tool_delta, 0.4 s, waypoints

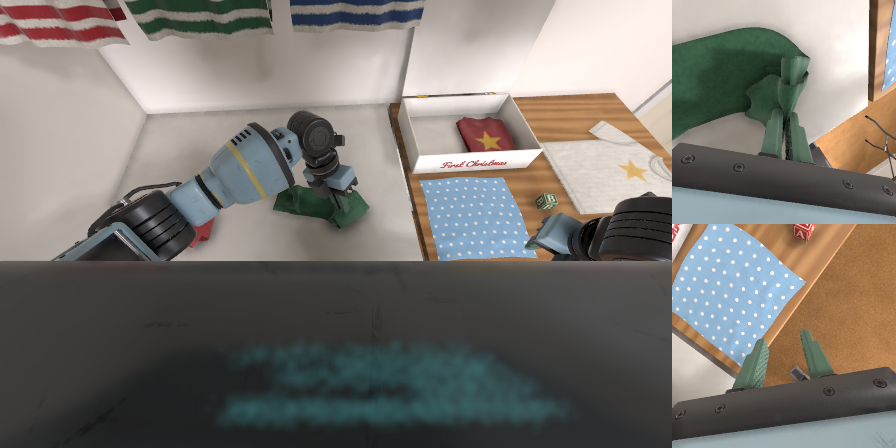R 392 451 182, 22 93 29, 79 0 -61, 40. L 17 542 337, 31 93 -21, 76 -38 -53, 6. Base. Head 0 62. Camera 729, 0 88 47, 100 0 0

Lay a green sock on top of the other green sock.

R501500500500500500500 L499499498471502499499 B500500500
